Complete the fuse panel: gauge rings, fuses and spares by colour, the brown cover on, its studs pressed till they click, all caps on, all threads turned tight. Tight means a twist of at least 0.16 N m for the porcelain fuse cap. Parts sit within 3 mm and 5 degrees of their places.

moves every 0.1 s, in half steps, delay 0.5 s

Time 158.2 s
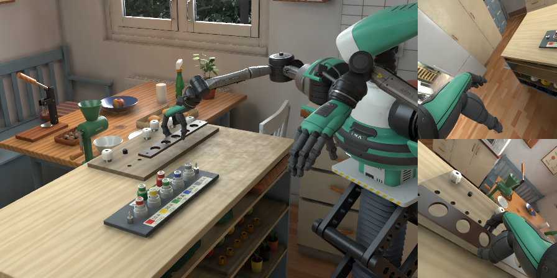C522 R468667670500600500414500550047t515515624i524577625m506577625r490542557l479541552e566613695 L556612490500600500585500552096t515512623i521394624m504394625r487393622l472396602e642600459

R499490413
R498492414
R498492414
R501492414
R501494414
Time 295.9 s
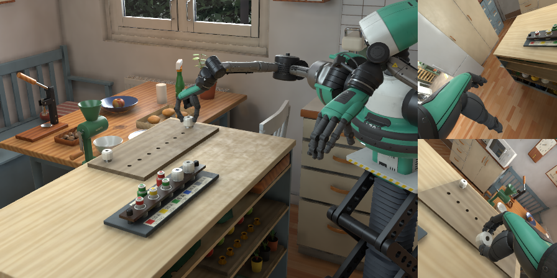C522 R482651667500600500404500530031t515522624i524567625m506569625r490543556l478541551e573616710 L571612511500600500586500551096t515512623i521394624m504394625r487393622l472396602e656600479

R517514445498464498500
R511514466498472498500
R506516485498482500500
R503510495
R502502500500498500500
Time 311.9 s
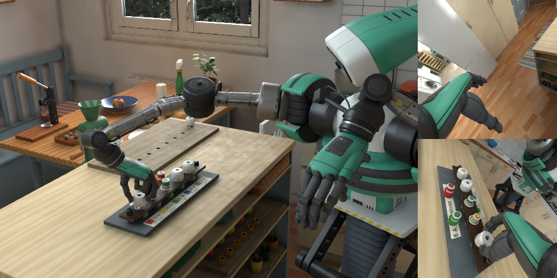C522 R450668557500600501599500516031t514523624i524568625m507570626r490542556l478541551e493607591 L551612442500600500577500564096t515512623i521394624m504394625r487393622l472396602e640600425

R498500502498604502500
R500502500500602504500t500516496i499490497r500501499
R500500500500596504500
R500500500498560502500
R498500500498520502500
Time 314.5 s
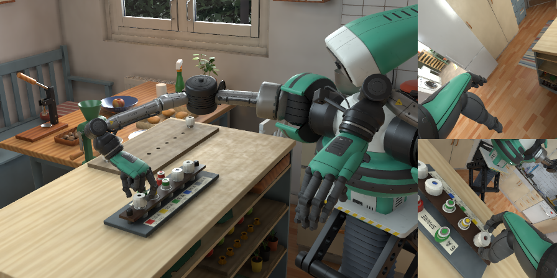C522 R449666556499600499599500485044t514517624i524576625m507576625r490540563l479539556e495608600 L551612442500600500577500564096t515512623i521394624m504394625r487393622l472396602e640600425

R500498500500396500500
R500500500500394500500
R500500500500394500500
R502500500500396500500
R502498500500396500500
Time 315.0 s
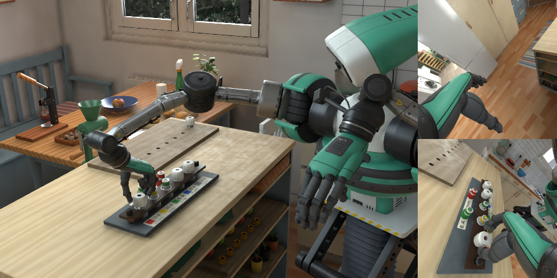C522 R449666556500600499567500575044t515517624i524576625m507576625r490540566l479538559e493603590 L551612442500600500577500564096t515512623i521394624m504394625r487393622l472396602e640600425

R502500500500396500500
R502504500500396500500
R502504500498396500500e539546592
R502504500498396500500
R500504502498396500500
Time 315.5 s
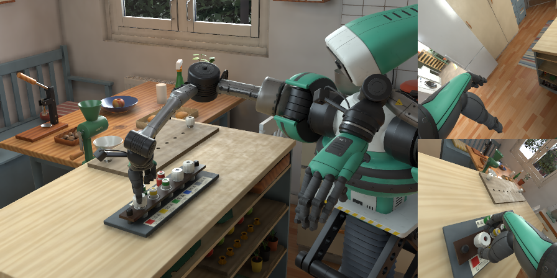C522 R449666556501600500473501596044t515517624i524576625m507576625r490540566l479539560e496599602 L551613442500600500577500564096t515512623i521394624m504394625r487393622l472396602e640600425

R500502502498396500500
R500504502498396500500
R500504502498404500500
R498502502498440502500
hold
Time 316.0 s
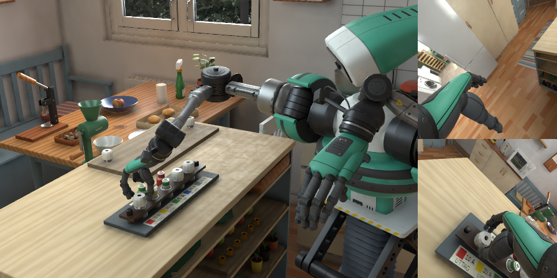C522 R449667556501600500402501521044t515517624i524576625m507576625r490540566l479539560e509610629 L551612442500600500577500564096t515512623i521394624m504394625r487393622l472396602e640600425

hold
hold
R500502502t500503500i500497500m500498500
R500504502t500505500i500495500m500496500
Ri500495500m500496500
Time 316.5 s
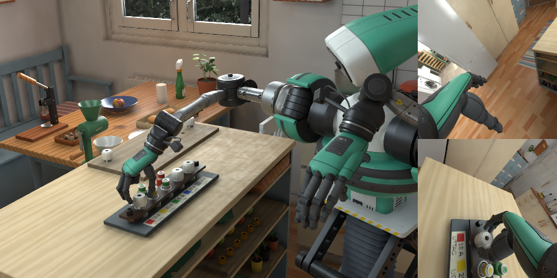C522 R449667556499600501410500456044t515517624i524576625m507576625r490540566l479539560e518616638 L551612442500600500577500564096t515512623i521394624m504394625r487393622l472396602e640600425

R502500500500506498500t500504500i500495500m500496500
R502500500500542498500t500499500i500495500m500496500
R500502500500580500500i500499500m500499500
R500502500500598500500t500506499i499497499m500498499l500500499
R500500500502604500500t501513497i499494498m499495498r500500497l500500497
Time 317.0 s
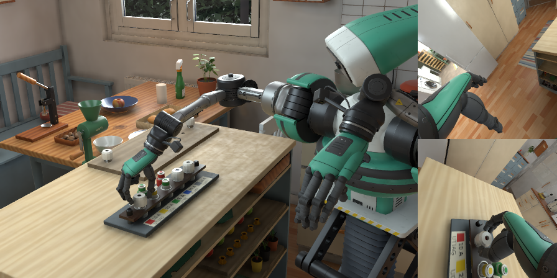C522 R449668557500600500410500456037t515521624i524572625m507573625r490540566l479539560e519616639 L551612442500600500577500564096t515512623i521394624m504394625r487393622l472396602e640600425

R500500500502606500500t501518496i499491498m499493498l501500497e435458419
R500500500502606500500m499493498r500500497
R500498502502606500500i499491498m500492498r500500497l501501498e449464409
R500498502502606500500l500500498
R500498502502604500500t502516496r500500497l500500498
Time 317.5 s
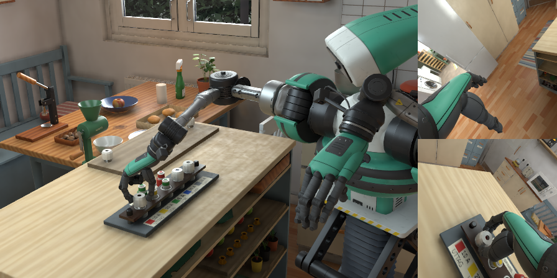C522 R449668557501600499401501514033t515522624i524570625m507571625r490540566l479539559e512613633 L551612442500600500577500564096t515512623i521394624m504394625r487393622l472396602e640600425

R500498500502604500500r500500497l500500498
R500498500502604500500
R500500502500604500500t503517496r499501497l500501498e487504444
R500500502500604500500e491498450
R500498502500606500500
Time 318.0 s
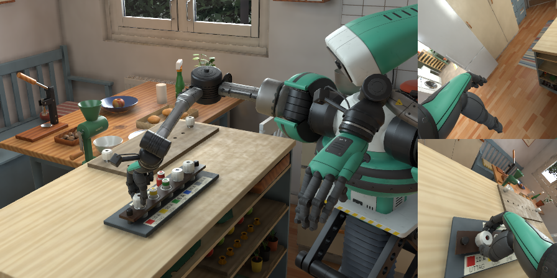C522 R449668556500600499458501591031t514523624i524568625m506570625r490540561l479540555e498604610 L551613442500600500577500564096t515512623i521394624m504394625r487393622l472396602e641600425

R500498500500606500500r500501499l500501499e494510472
R500500500500604500500
R500500502500604502500
R500500502500604502500r500502499
R500500502500604502500
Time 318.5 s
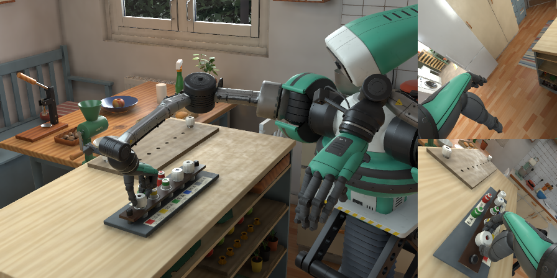C522 R450668556500600500553500585031t514523624i524568625m506570625r490541557l478541552e494604593 L551613442500600500577500564096t515512623i521394624m504394625r487393622l472396602e640600425

R500500502500604502500
R500500502498604502500
R500500500498606502500
R500500500498606502500
R500500502498604502500
